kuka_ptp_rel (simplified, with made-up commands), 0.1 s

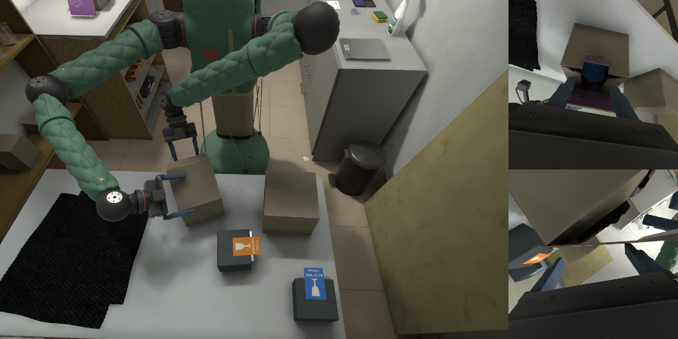R joints 91 38 -100 84 -20 71 -68, 810 -51 930, -44 81 -39, -88 -30 38, 110. L joints 120 11 -118 120 -109 81 -51, 668 -75 931, 62 21 -76, -32 95 0, 67. Torso joints 542. Base. Camera 1210 182 1657, -57 -1 -82, -4 100 1

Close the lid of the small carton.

R: PTP_REL {A1 -0.36, A2 0.10, A3 -0.03, A4 0.30, A5 -0.21, A6 -0.31, A7 -0.16}
L: PTP_REL {A1 0.03, A2 -0.08, A3 0.75, A4 0.75, A5 0.87, A6 0.24, A7 0.57}
